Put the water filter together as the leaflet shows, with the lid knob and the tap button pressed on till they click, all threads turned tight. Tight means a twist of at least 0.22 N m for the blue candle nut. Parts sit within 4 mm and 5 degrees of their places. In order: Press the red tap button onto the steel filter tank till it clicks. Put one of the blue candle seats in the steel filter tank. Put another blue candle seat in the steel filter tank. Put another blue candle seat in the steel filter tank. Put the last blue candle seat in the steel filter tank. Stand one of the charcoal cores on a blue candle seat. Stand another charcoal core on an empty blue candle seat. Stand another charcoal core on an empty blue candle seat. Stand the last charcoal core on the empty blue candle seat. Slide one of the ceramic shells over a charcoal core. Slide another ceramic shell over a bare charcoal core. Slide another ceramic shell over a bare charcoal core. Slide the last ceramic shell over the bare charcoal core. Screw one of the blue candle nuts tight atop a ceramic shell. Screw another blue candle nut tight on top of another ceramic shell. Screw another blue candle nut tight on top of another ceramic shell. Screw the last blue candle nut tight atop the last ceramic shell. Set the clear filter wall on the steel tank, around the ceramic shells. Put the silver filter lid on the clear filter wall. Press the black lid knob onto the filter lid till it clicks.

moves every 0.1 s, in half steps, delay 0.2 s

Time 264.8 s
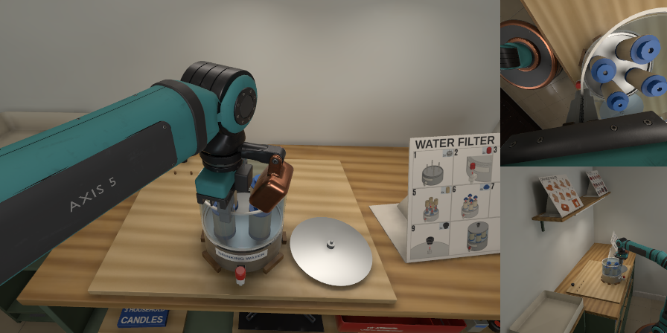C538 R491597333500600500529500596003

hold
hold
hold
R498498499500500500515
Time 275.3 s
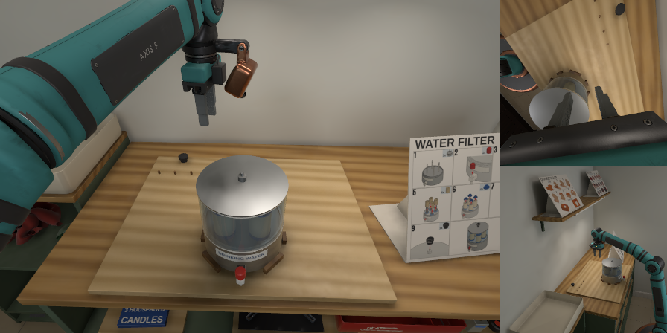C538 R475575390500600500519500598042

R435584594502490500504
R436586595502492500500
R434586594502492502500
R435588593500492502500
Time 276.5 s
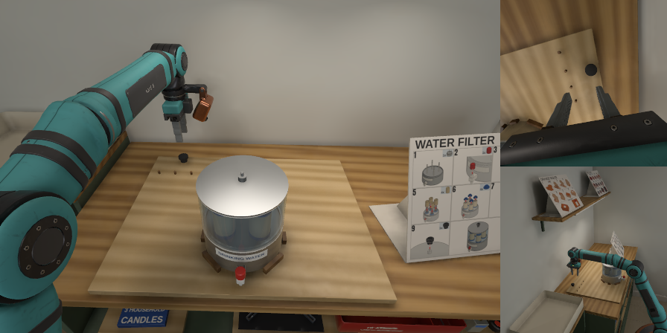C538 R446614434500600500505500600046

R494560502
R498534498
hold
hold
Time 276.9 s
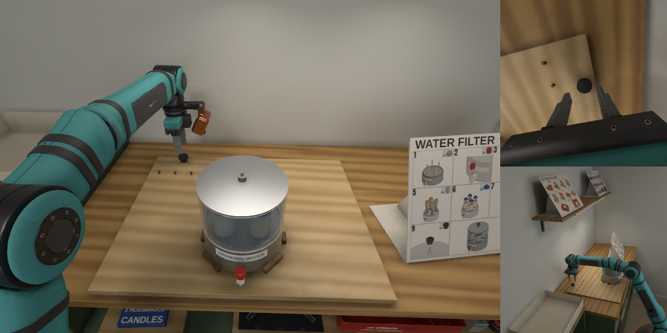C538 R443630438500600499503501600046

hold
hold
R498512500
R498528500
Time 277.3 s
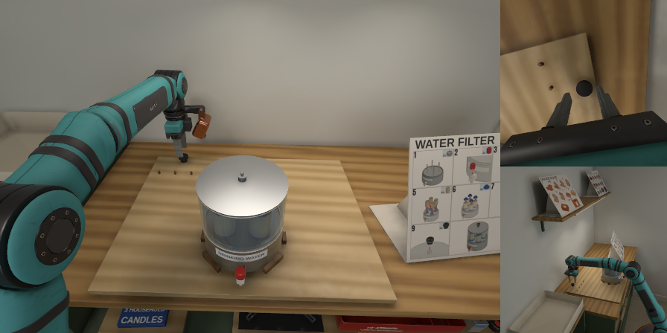C538 R443631438500600499503501600046

R498538500
R498538500
R498528498
R498522498
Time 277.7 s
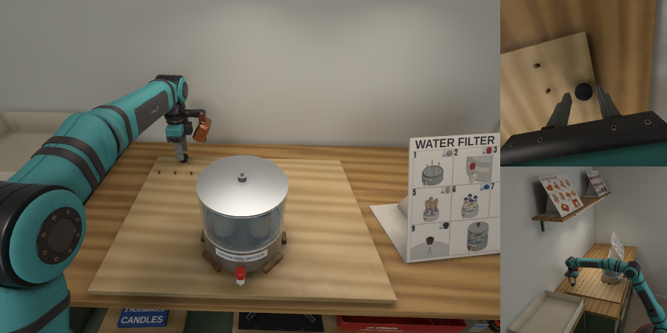C538 R443636439500600499503501600046

hold
hold
hold
R500498498502500500475
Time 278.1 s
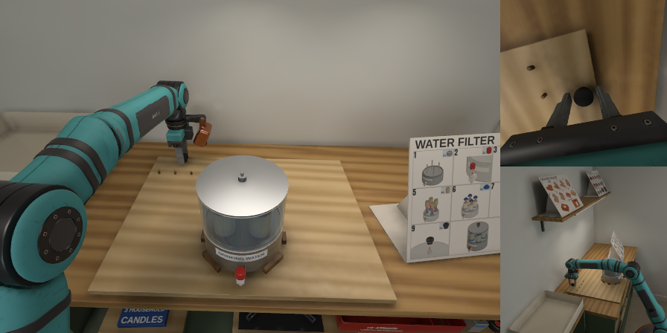C538 R443639439500600499503501600046

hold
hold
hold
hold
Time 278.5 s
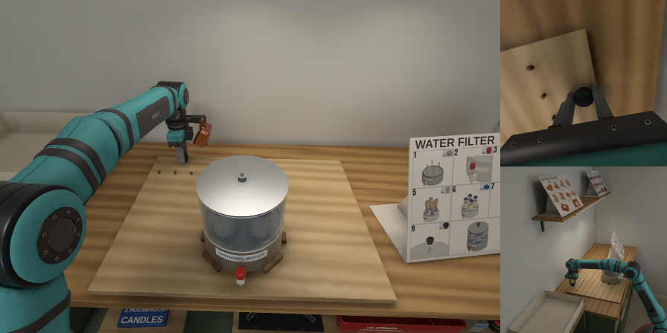C538 R443640439500600500503500600032

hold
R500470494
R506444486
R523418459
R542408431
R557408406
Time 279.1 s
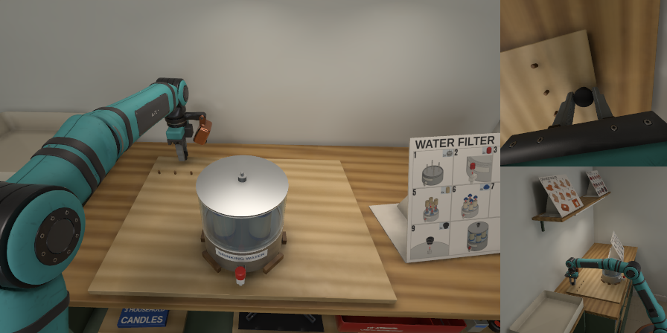C538 R444634437500600500503500600033

R565410394
R569410390
R569412390498500500500
R569412388
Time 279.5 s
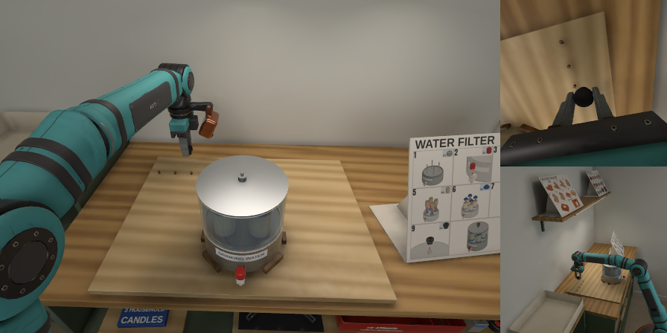C538 R454620422500600501503499600032

R569414388
R571412388
R568412388
R568412388
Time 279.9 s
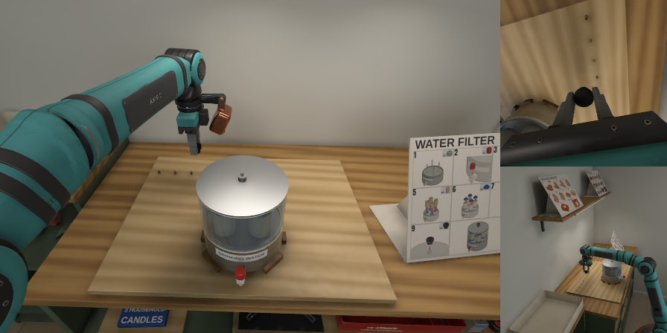C538 R465607405499600500503500600032

R568414386
R570414386
R572418384
R574430380
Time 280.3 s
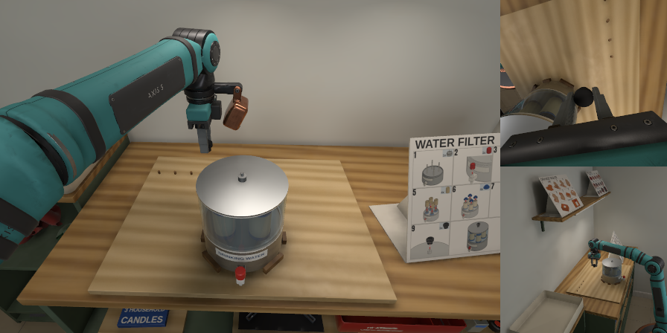C538 R476593388499600500503500600032

R576444376
R576458376
R574470380
R561488400
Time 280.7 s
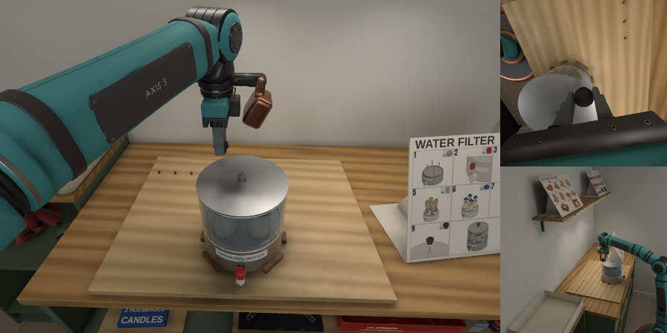C538 R488584369499600500503500600032

R546502425
R527508453
hold
hold
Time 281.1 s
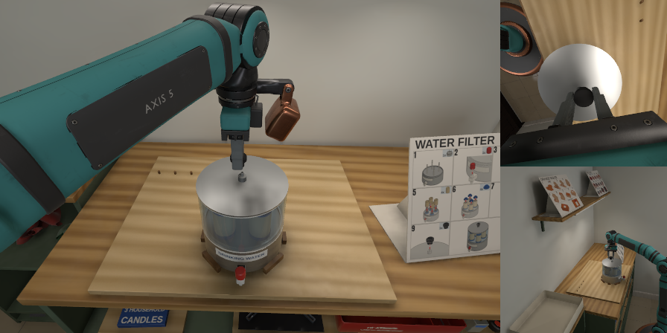C538 R496583357499600500503500600032

hold
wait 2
R498502498
R498508498
R498514498
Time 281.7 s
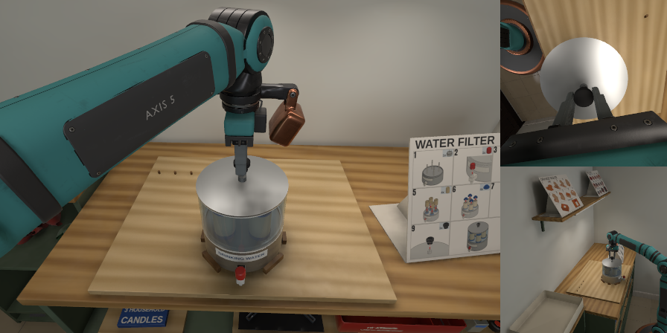C538 R497584355500600500503500600032

R498514498
R500512496
R500510496
hold
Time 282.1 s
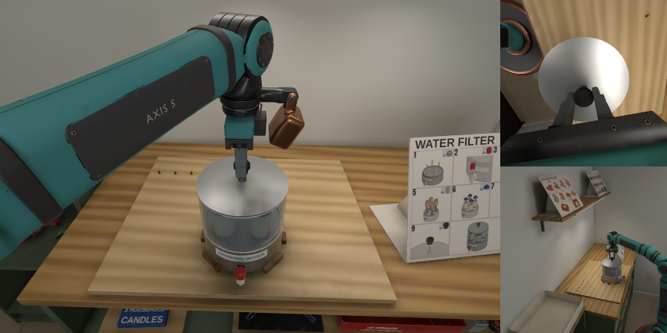C538 R497586355500600500503500600032

R498502498
hold
hold
R498506498
R498510498
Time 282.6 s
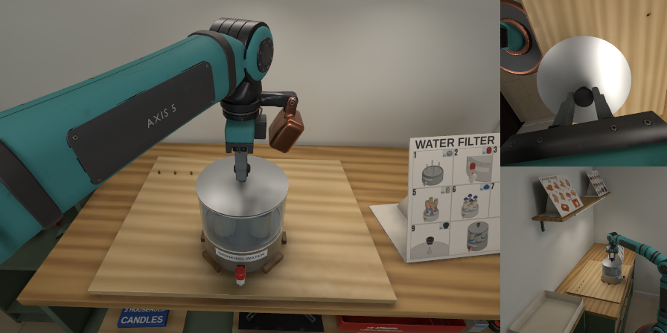C538 R497587355500600500503500600032

R498516498
R500522498
R500528498
R500532498
hold
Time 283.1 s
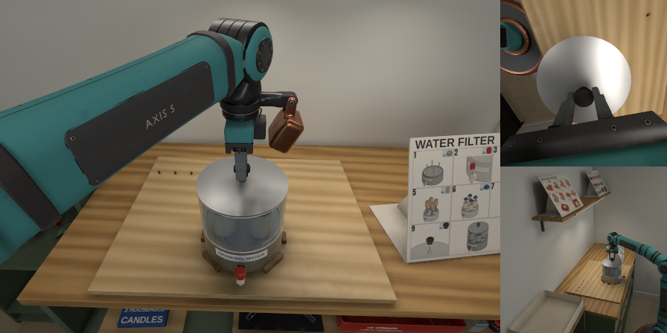C538 R497587355500600500503500600032

R500532498
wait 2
R500522498
R500510498
R500502498
R500494498
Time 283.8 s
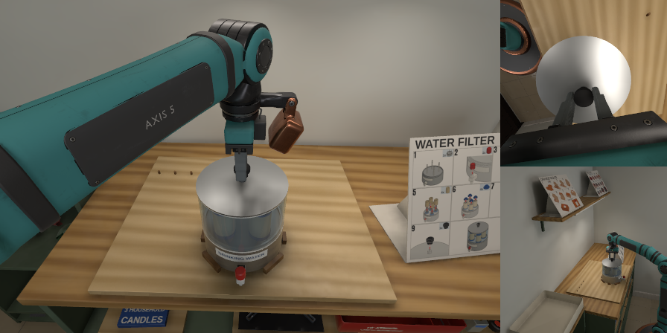C538 R497587355500600500503500600032

R498492496
R498492496
hold
hold
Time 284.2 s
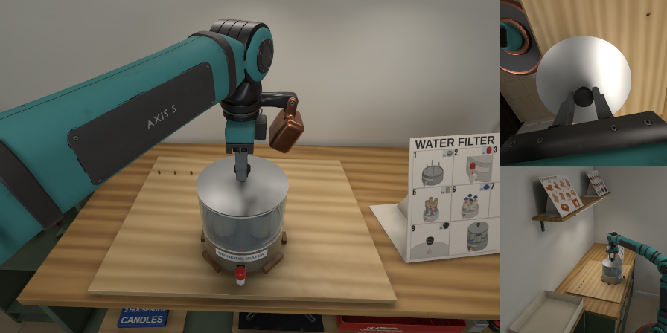C538 R497587355500600500503500600032

hold
hold
R498498498
R498500498500500500515
hold
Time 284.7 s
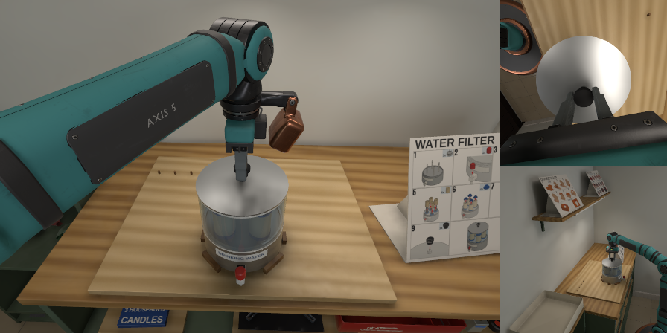C538 R497587355500600500503500600032

hold
hold
R500494496
R498468496
R496438492
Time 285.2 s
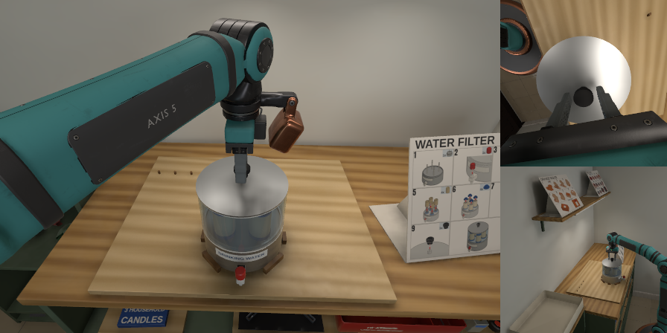C538 R497587355500600499503501600047

R489404478
R481386463
R474378449
R470382445
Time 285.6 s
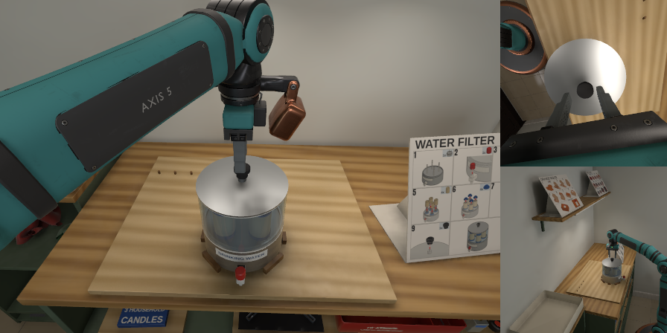C538 R496576353500600500503500600047

R474402451
R479424461
R487452474
hold
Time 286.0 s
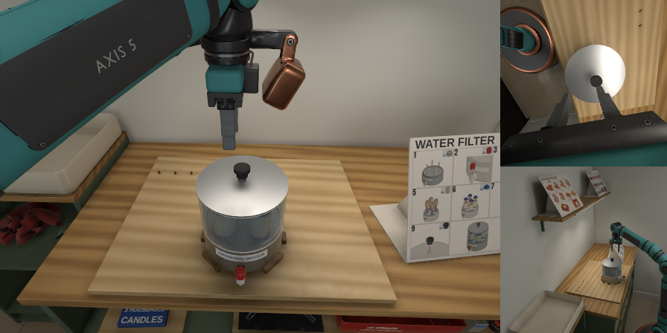C538 R492559346500600500503500600047

hold
hold
hold
hold
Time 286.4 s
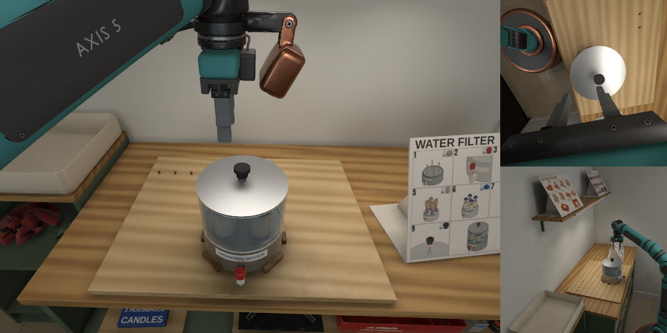C538 R492557344500600500503500600047

hold
hold
hold
hold
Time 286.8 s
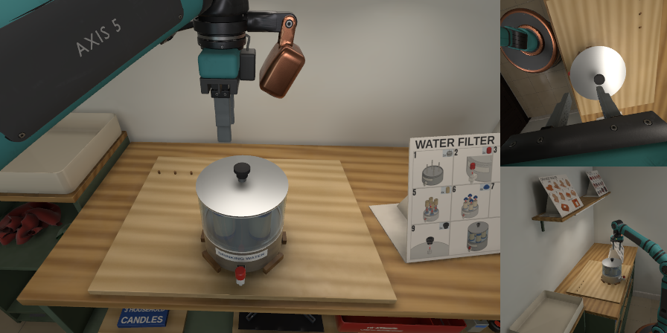C538 R492557344500600500503501600047

hold
hold
hold
hold
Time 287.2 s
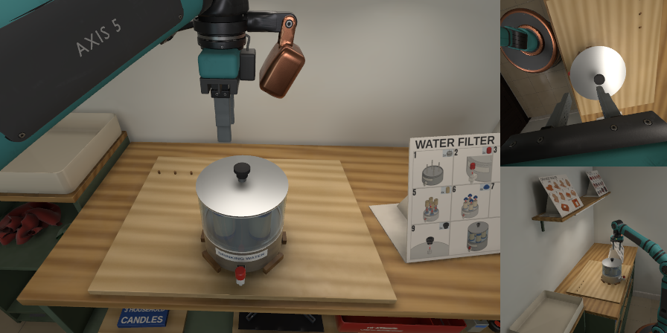C538 R492557344500600499503501600047

done
